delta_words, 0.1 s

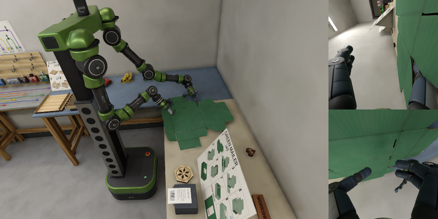R -12 905 1099, 58 73 37, -26 -26 93, 48, tips 0 -33 130, 12 32 131, -12 32 131. L 175 903 1185, 22 -6 -97, 23 97 0, 126, tips 0 75 145, 12 -74 147, -12 -74 147. Base. Camera 992, -6 63 77, 100 10 0

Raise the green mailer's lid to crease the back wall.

R right 5 down 42 away 6 tipnear 3 ccw 4 tipright 1 open 1t500500500i500500500m500500500 L right 0t500499501i500500500m500500500 B500500500
